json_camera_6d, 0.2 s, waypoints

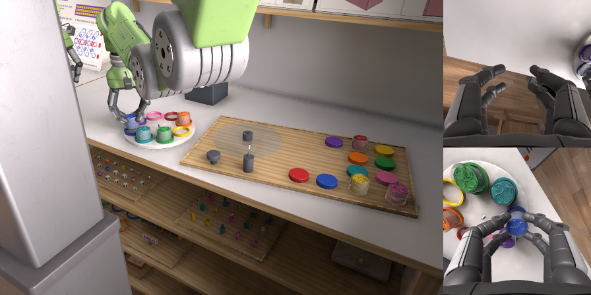R -255 -88 946, -1 86 52, -93 18 -31, 17, tips 19 -17 145, 18 17 145, -18 17 145, -18 -17 145. L -465 -201 988, -1 86 51, 96 16 -25, 40, tips 18 28 147, 18 -28 147, -18 -28 146, -18 28 147. Base. Camera 1277, 1 -86 -52
{"right": {"position": [-0.255, -0.088, 0.946], "rotation": [0.363, 0.482, -0.797, -0.932, 0.182, -0.314], "gripper": 0.017, "thumb": [0.019, -0.017, 0.145], "index": [0.018, 0.017, 0.145], "middle": [-0.018, 0.017, 0.145], "ring": [-0.018, -0.017, 0.145]}, "left": {"position": [-0.465, -0.201, 0.988], "rotation": [0.293, -0.489, 0.822, 0.956, 0.159, -0.246], "gripper": 0.040, "thumb": [0.018, 0.028, 0.147], "index": [0.018, -0.028, 0.147], "middle": [-0.018, -0.028, 0.146], "ring": [-0.018, 0.028, 0.147]}, "base": [0.000, 0.000, 0.000]}

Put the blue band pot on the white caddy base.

{"right": {"position": [-0.255, -0.086, 0.948], "rotation": [0.363, 0.488, -0.794, -0.932, 0.184, -0.313], "gripper": 0.003, "thumb": [0.018, -0.006, 0.141], "index": [0.018, 0.000, 0.138], "middle": [-0.018, -0.001, 0.138], "ring": [-0.018, 0.000, 0.138]}, "left": {"position": [-0.465, -0.201, 0.988], "rotation": [0.305, -0.484, 0.820, 0.952, 0.162, -0.258], "gripper": 0.041, "thumb": [0.018, 0.029, 0.147], "index": [0.018, -0.027, 0.147], "middle": [-0.018, -0.028, 0.146], "ring": [-0.018, 0.029, 0.147]}, "base": [0.000, 0.000, 0.000]}
